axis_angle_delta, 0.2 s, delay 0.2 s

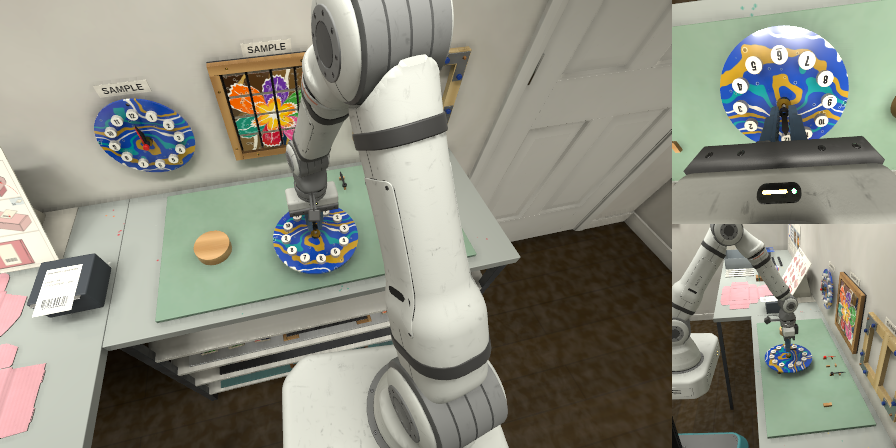R 486 136 94, 0 -1 -100, -10 99 -1, 13. Base. Head -7 53. Camera -3 141 748, 59 -7 -80, -12 -99 0

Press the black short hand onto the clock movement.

position: 0.3 0.0 -0.6; rotation: 0.70 -0.04 0.71 0.7; gripper: 0.0
base: 0.0 0.0 0.0
head: 0.1 0.0
